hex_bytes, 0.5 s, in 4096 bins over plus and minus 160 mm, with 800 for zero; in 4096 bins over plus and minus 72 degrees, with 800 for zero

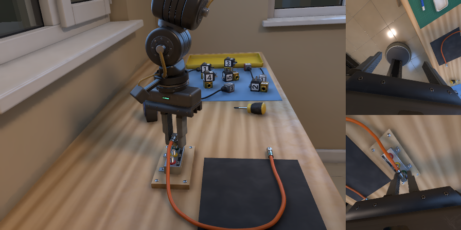R -14 318 586, 0 100 0, -85 0 52, 21. L 346 64 182, 0 100 0, -60 0 80, 110. Camera 370, -3 40 91, 100 6 0

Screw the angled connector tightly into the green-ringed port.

80280C8048007FF2EFFFF800801800800800800000
